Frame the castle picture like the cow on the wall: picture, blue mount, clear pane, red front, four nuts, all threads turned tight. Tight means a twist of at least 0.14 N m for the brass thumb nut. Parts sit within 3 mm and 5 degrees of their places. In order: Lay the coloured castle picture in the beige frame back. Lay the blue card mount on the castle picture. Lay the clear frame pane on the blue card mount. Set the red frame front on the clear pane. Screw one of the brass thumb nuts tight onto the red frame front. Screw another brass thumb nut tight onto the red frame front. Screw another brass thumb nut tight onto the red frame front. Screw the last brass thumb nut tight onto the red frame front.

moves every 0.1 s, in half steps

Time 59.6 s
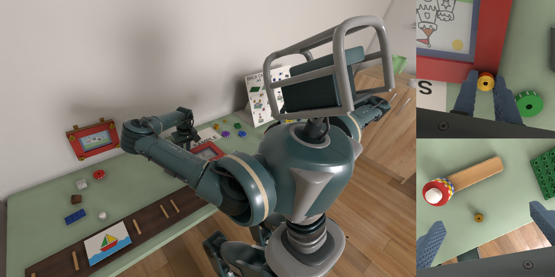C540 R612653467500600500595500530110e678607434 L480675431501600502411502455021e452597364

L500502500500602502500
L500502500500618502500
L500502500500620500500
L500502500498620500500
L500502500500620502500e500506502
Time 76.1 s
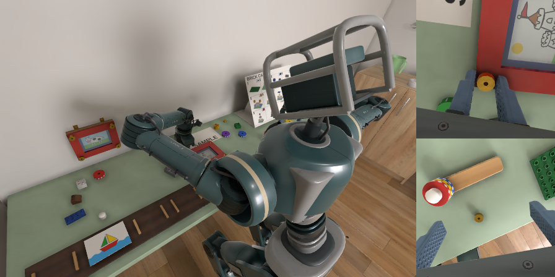C540 R612653467500600500595500530110e678607434 L480675431500600502548501413027e453593365

L500498500500550500500
L500498500500582500500
L500498500500606500500
L500500500500616502500
L500500500500618502500
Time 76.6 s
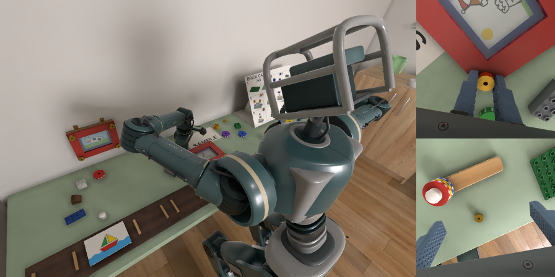C540 R612653467500600500595500530110e678607434 L480675431500600502463502407021e452596364

L500500500498620500500e500506502
L500500500498622500500
L500500500500620502500
L500500500500614502500
L500500500500586500500
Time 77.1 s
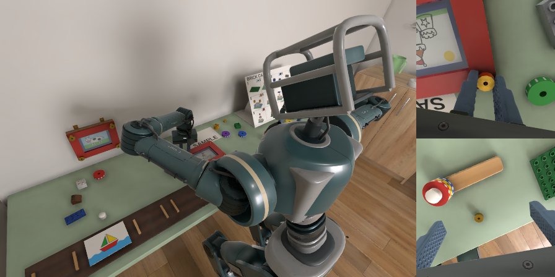C540 R612653467500600500595500530110e678607434 L480675431501600501401501488021e452598364

L500500500500558500500
L500500500500542500500
L500500500500540500500e500494498
L500500500500540500500
L500500500500544500500
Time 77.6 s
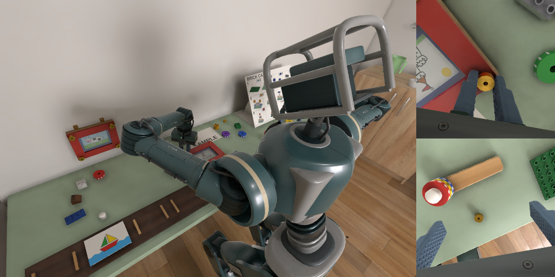C540 R612653467500600500595500530110e678607434 L480675431501600502404501529021e452598364

L500500500500572502500
L500500500500602502500
L500500500500616500500
L500500500500616500500
L500500500500596500500
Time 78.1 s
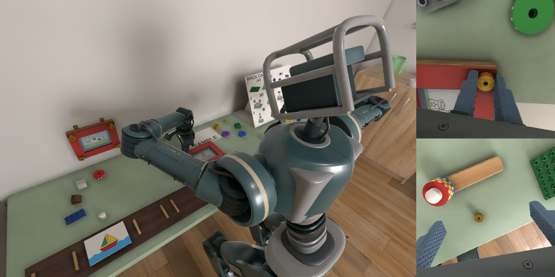C540 R612653467500600500595500530110e678607434 L480675431501600502466499594021e451600363

L500500500500574500500e500500500
L500500500500556502500
L500502500500548502500
L500502500500548500500
L500504500500548500500
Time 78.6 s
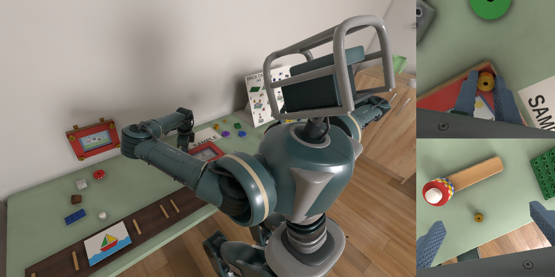C540 R612653467500600500595500530110e678607434 L480675431501600502517498599021e451601363

L500504500500546500500
L500504500500546500500
L500504500500546500500
L500504500500546500500
L500504500500548500500
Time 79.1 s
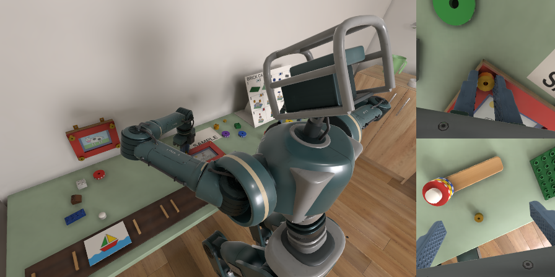C540 R612653467500600500595500530110e678607434 L480675431501600502553498585021e451602363

L500504500500544500500e502498504
L500504500500534500500
L500504500500522500500
L500504500500516500500
L500504498500516500500
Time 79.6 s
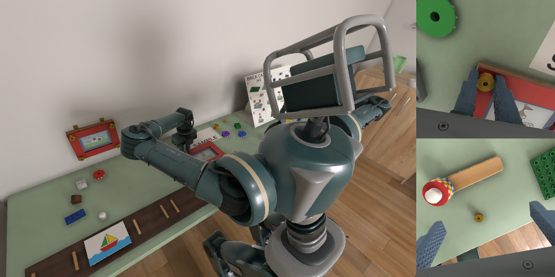C540 R612653467500600500595500530110e678607434 L480676431501600502576498566021e451601363

L500504498500516500500
L500500500500494500500
hold
hold
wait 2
L500504500500504500500
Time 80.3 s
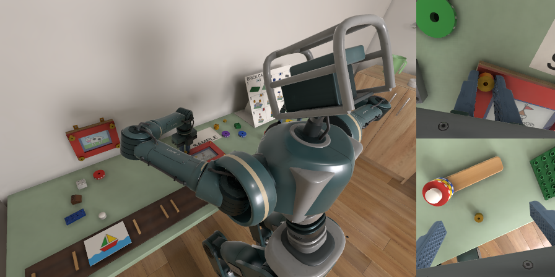C540 R612653467500600500595500530110e678607434 L480676431500600502575498566020e451602363

L500508500500512500500
L500508500500520500500
L500508500498524500500
L500508500498518500500
hold
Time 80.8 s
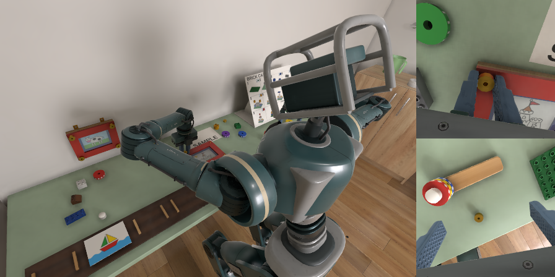C540 R612653467500600500595500530110e678606434 L480676431500600502584499555021e451602363

hold
L500508500500504500500
L500510500500506500500
L500510500500508500500
L500510500500510500500
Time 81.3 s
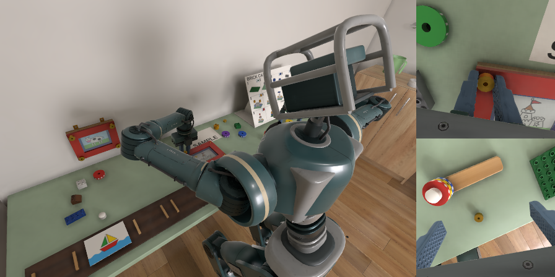C540 R612653467500600500595500530110e678606434 L480676431500600502586499552021e451602363

L500510500500508500500
hold
hold
L500504500500502500510
L500500500
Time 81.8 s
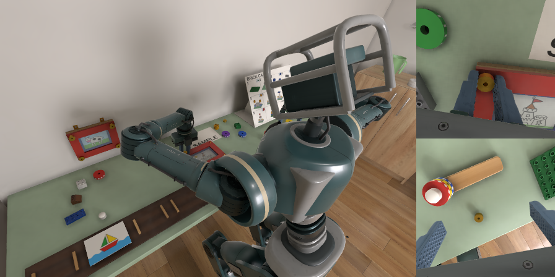C540 R612653467500600500595500530110e678607434 L480676431500600502587499549025e451602363

hold
hold
hold
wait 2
R486502504500500500497 L500486500
R470504512500502500487 L498468496
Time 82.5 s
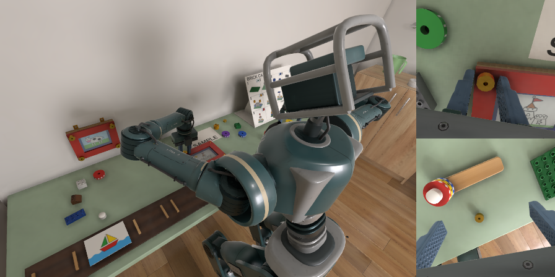C540 R611653468500600500595500530107e677606435 L480675431500600502587499548031e451602363

R442506523500506500500 L492444482500498500500
R418508533500506500488 L484428462500494500500
R398508543500508500500 L473432434500488498500
R390510547500508500486 L463450408498486498500e471472406
R387510551502508500500 L455470394498484500500
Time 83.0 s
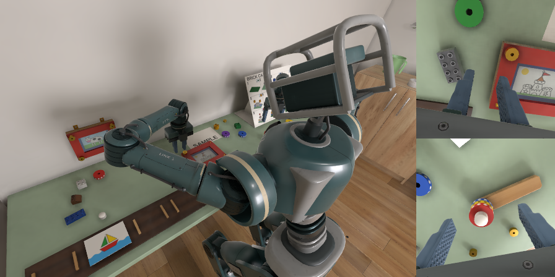C540 R588655477500600499597500524078e659607454 L474659417500600502584498555031e445594347

R389510555502510500485 L455484388498482500500
R389508559500510500500e391498555 L453492384498482500500
R391508561500508502486e390496545 L453492384498484500500
R391506565502508502500e386500535 L453490384496484498500
R395508567502508500486e382502525 L453490386496482498500
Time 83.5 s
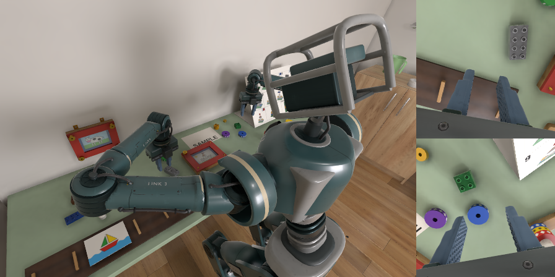C540 R559658493500600499599500516052e628607468 L462655387500600501574499567031e443597313

R397512567502508500500e380502513 L453492386498482500500
R403520563502508502492e382504503 L455492386498482500500
R421538553502508502500 L457492392498484500500
R446550539 L463494408498486500500
R470550524502502500500 L473496432498490500500
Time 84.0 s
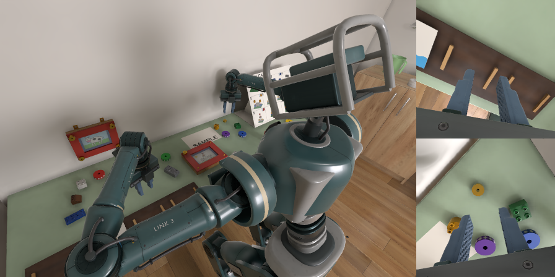C540 R536666507500600499600500510035e599610468 L450653358500600501563499578031e454608283

R490538512 L482498458498494500500
R500520506 L490498482
hold
R500500500 L500500500498500500500
hold
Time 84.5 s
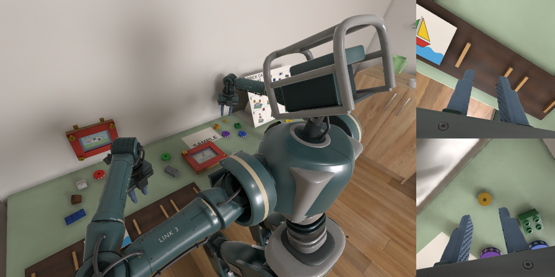C540 R535671509500600500600500509035e597612468 L448653353500600500561500579031e457610279

R502502502 L500500500
R500508502500494500500
R500516504500488500500
R500530508500478500500
R500540510500470500500
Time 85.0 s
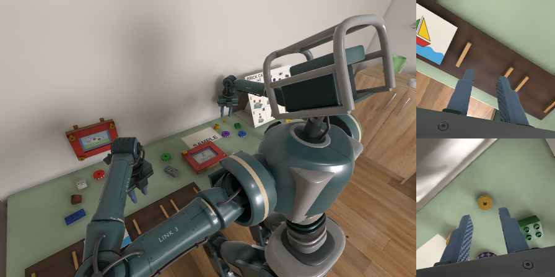C540 R535674510500600500598500518035e596613467 L448653353500600500561500579031e457610279

R500542508500474500500
R500534506502482502500
R500528504
R500522502500496500500
R498512500
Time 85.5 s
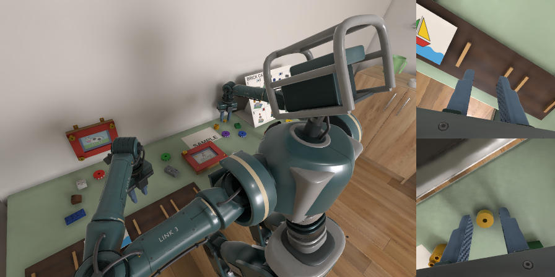C540 R535683511500600500594500533035e594618466 L448653353500600500561500579031e457610279

hold
hold
R500500500500500500483
hold
hold
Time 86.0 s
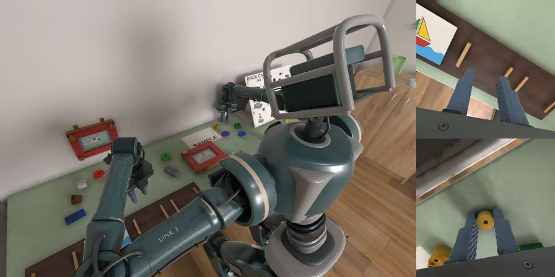C540 R535684511500600500594500533021e593618466 L448653353500600500561500579031e457610279

hold
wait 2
R500490500
R500474500
R500450498
R496428494500498500500
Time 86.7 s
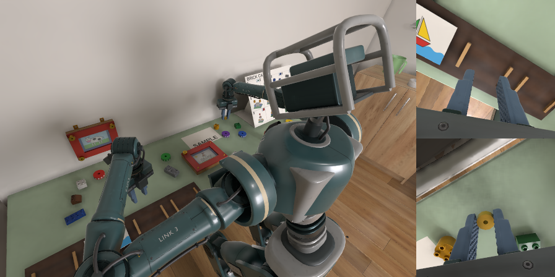C540 R534676511500600500594500533021e594615467 L448653353500600500561500579031e457610279

R486412480500490500500
R474412464500480500500
R464434450500474500500
R461464446500472500500
R466486456500476498500
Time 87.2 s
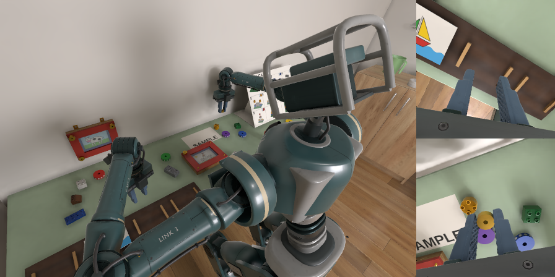C540 R527660501500600500587500549021e594607467 L448653353500600500561500579031e457610279

R478496472500484498500
R490502486
hold
R500502500498500502500
hold
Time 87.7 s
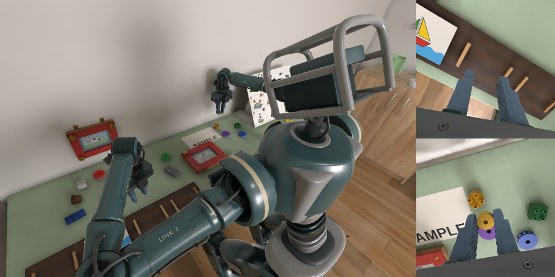C540 R524659497500600500583500556021e593607467 L448653353500600500561500579031e457610279

R500500502500500500500
hold
hold
B495505500
B488512500
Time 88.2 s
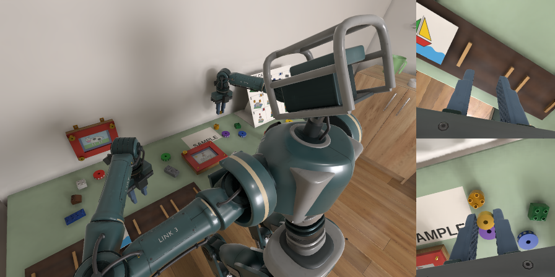C540 R524660496500600500583500556021e592607466 L448653351500600500561500579031e457610278

B480521500
B474527500
R500498498 B470530501
B470529501
B474526500
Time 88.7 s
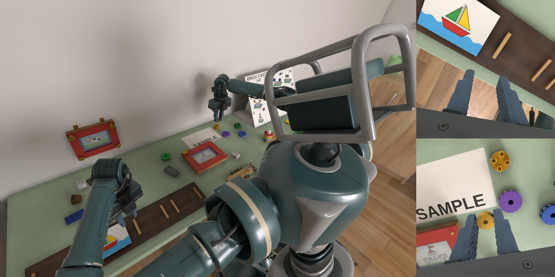C540 R520659475500600500583500556021e589607447 L444653330500600500561500580031e454610259

B480520500
B488513500
hold
hold
hold
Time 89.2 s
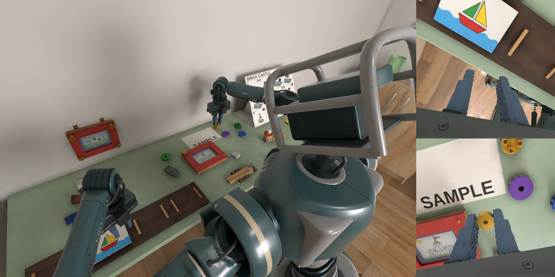C540 R519660469500600500583500556021e587607439 L443653325500600500561500579031e452610251

hold
hold
hold
R494500490500496500500
R484500478500488500500
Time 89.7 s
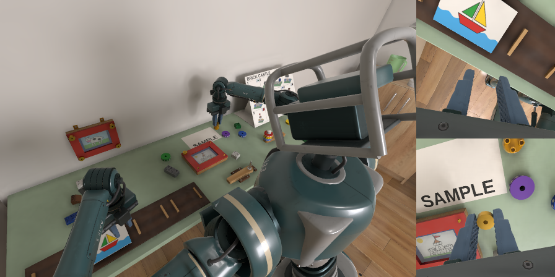C540 R518659468500600500582500558021e587607439 L443653325500600500561500579031e452610251

R468506460502478500500
R459516446502472498500
R461532448502472498500
R468544460502478500500
R482544478500488500500
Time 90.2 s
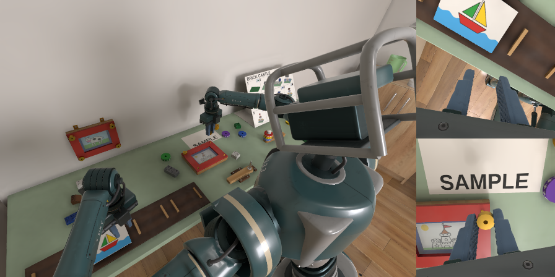C540 R509667456500600502567498574021e582609437 L443653325500600500561500579031e452610251

R494532490
R500516500500500500500
R500506500
hold
hold
R506508494
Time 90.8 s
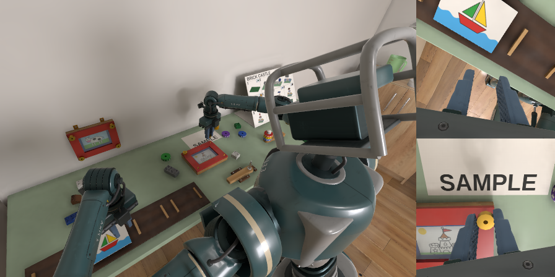C540 R509670455501600501567498574021e581612437 L443653325500600500561500579031e452610251

R510516488498500500500
R510520488
R506520492498500500500
R502514496
hold
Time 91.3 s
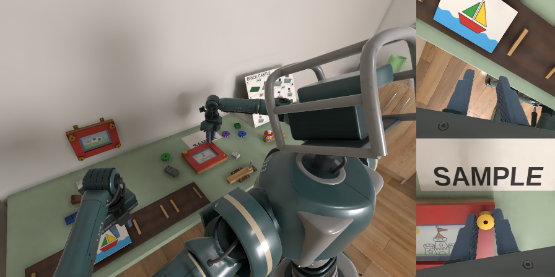C540 R511675453501600500567499574021e583614437 L443653325500600500561500579031e452610251

hold
hold
R500502500
R500504500
R500506500
R500506500
